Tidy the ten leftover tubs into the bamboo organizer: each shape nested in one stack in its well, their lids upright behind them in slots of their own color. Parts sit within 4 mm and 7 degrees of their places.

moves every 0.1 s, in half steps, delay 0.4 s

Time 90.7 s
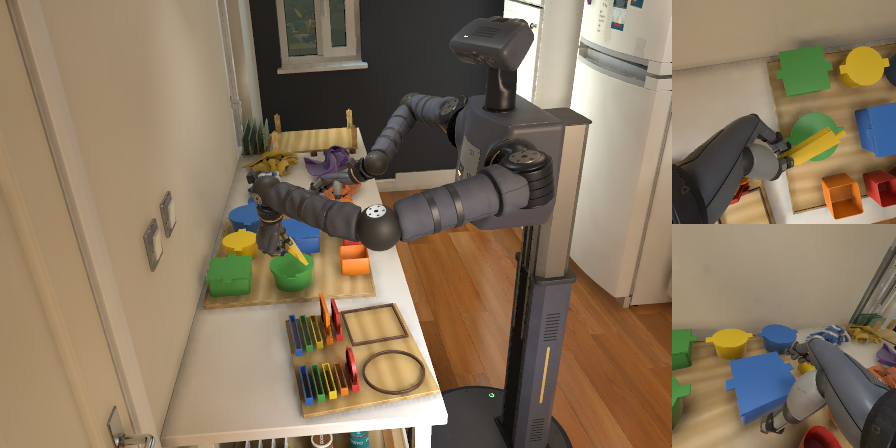C527 R478688657455587479426477564096t515488622i521607624m504607625r488607621l472605602e557631715 L457680574552569551572433517000t515460625i524449626m507448624r490458556l478458551e513634505

R525520588515496471500 L511508402486514508500e531494441
R524520586515496471500 L513518413489510507500e530502447
R520518573514496475500 L515528425492506504500e530508454
R516514555509496482500 L516534435497504501500e531510458
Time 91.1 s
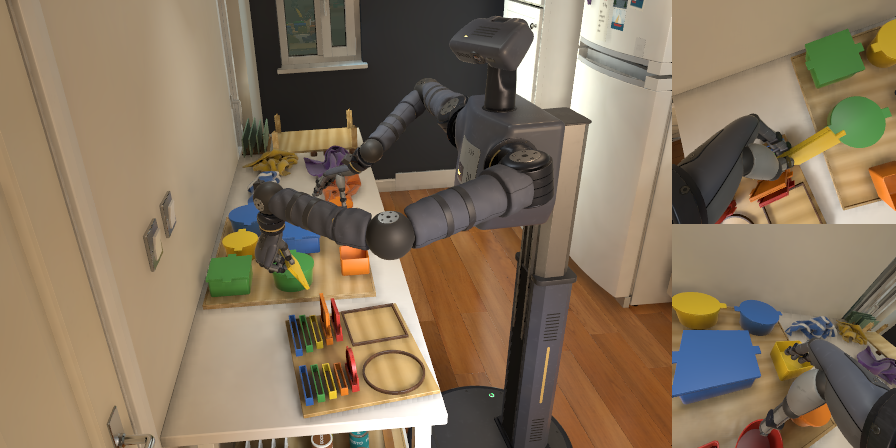C527 R484693677477597489420488559096t515487623i521606624m504607625r488607621l472605602e569620719 L459680551552578535579440516000t515460625i524449626m507448624r490458556l478458551e518631491

R510508531506498489500 L515534444
R504502512 L513530454
L507520470
L502508488
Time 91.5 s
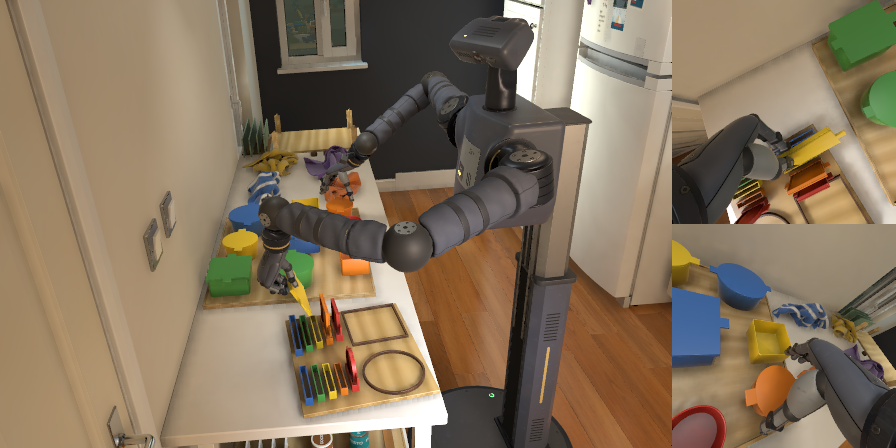C527 R490697695497600498417498556096t515487623i521606624m504607625r488607621l472605602e575615719 L462685532551582526582445514000t515460625i524449626m507448624r490458556l478458551e525631479

hold
hold
hold
R501514498 L497500501499498491500
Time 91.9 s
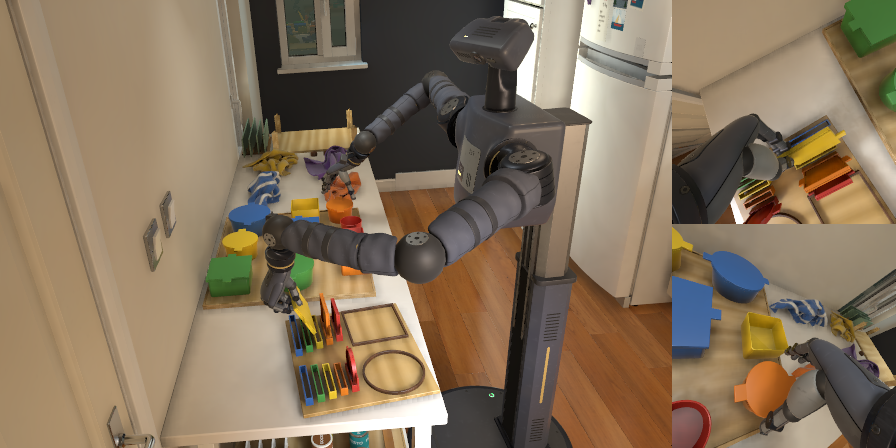C527 R491698698500600500417500556096t515487623i521606624m504607625r488607621l472605602e576614719 L465691524551582526582445514000t515460625i524449626m507448624r490458556l478458551e530633473

R501528498 L496502500497496484500
R500536500 L499510502498498489500
R499534502 L505514504
R500528500 L508516501
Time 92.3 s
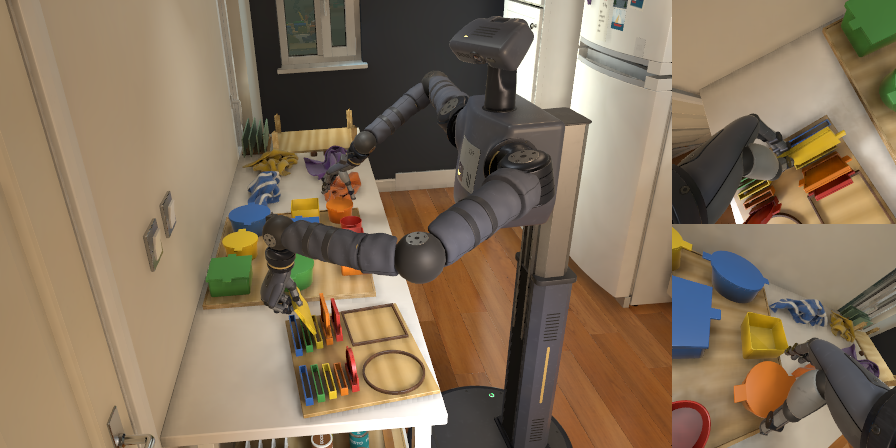C527 R491698698500600500417500556096t515487623i521606624m504607625r488607621l472605602e576614719 L465691524552582526582444514000t515460625i524449626m507448624r490458556l478458551e530633473

R503524497 L509514499
R503514499 L507512498
Rt500503501i500496501m500497500r500496500l500497502 L504508500i494521490m498517490r500499499
Rt500511502i500488502m500489501r500489500l500491505 L504506501
